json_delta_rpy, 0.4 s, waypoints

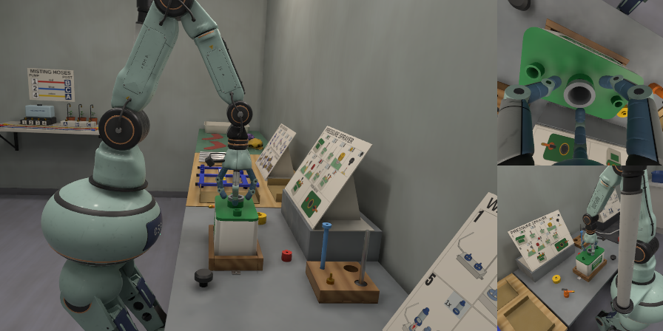R 300 23 929, 1 -1 -100, -4 100 -1, 66, tips 0 -41 146, 36 21 146, -36 21 147. Base. Camera 364 -1064 1278, -3 97 -22, 100 4 5

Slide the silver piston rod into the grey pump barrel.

{"arm": {"position": {"x": 11.0, "y": -6.2, "z": 32.1}, "rotation": {"roll": 0.0, "pitch": 0.0, "yaw": 1.0}, "grip": 0.24, "thumb": {"thumb_x": 0.0, "thumb_y": 18.9, "thumb_z": 0.1}, "index": {"index_x": -16.0, "index_y": -9.6, "index_z": 0.1}, "middle": {"middle_x": 16.0, "middle_y": -9.6, "middle_z": 0.1}}}
